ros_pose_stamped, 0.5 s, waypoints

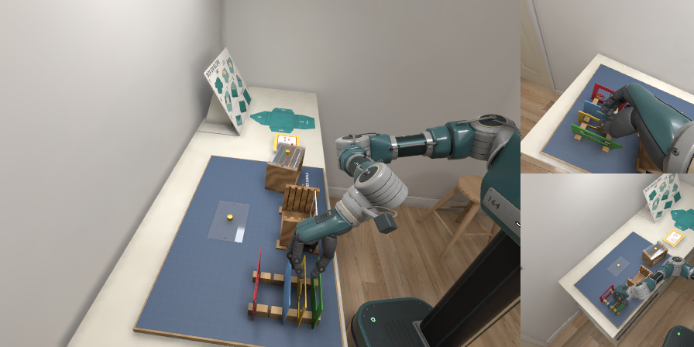R 597 80 137, 11 31 -94, 97 -24 3, 12, tips 15 33 124, 23 60 126, 6 60 125, -10 40 66, -21 39 59. Base. Camera 772 401 642, -15 -78 -61, -99 13 6
pose: {position: {x: 0.5967, y: 0.0804, z: 0.1373}, orientation: {x: -0.776, y: -0.609, z: -0.141, w: 0.092}}
gripper: {position: 0.0119}
thumb: {thumb_x: 0.0151, thumb_y: 0.0332, thumb_z: 0.1245}
index: {index_x: 0.0234, index_y: 0.0603, index_z: 0.1256}
middle: {middle_x: 0.0058, middle_y: 0.0598, middle_z: 0.1255}
ring: {ring_x: -0.0103, ring_y: 0.0405, ring_z: 0.0658}
little: {little_x: -0.0214, little_y: 0.0394, little_z: 0.0590}
base: {forward: 0.0000, left: 0.0000, turn_left: 0.000}

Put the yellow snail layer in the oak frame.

pose: {position: {x: 0.5965, y: 0.0809, z: 0.1075}, orientation: {x: -0.775, y: -0.608, z: -0.142, w: 0.092}}
gripper: {position: 0.0122}
thumb: {thumb_x: 0.0151, thumb_y: 0.0324, thumb_z: 0.1244}
index: {index_x: 0.0233, index_y: 0.0603, index_z: 0.1256}
middle: {middle_x: 0.0058, middle_y: 0.0596, middle_z: 0.1257}
ring: {ring_x: -0.0104, ring_y: 0.0405, ring_z: 0.0658}
little: {little_x: -0.0210, little_y: 0.0395, little_z: 0.0592}
base: {forward: 0.0002, left: 0.0000, turn_left: 0.000}
